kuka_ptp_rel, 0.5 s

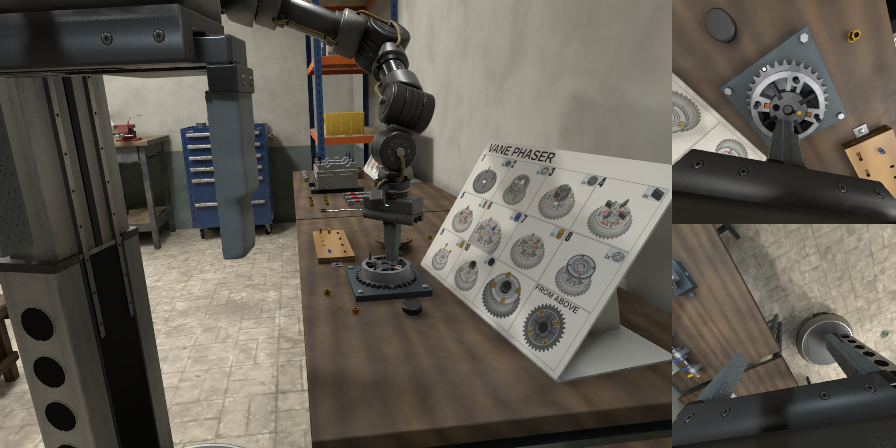R joints 121 73 -133 130 -75 -1 -131, 349 -451 296, 0 0 -100, -100 -9 0, 110. L joints 71 22 -116 93 -58 -18 -139, 444 181 56, 0 1 -100, -88 47 1, 0. Torso joints 888. Base. Camera 493 -627 352, -19 94 -27, 98 19 -3

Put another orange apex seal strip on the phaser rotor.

R: PTP_REL {A1 0.13, A2 0.21, A3 0.00, A4 0.19, A5 -0.12, A6 -0.05, A7 0.00}
L: PTP_REL {A1 1.58, A2 0.79, A3 0.64, A4 2.86, A5 -1.80, A6 0.04, A7 2.20}
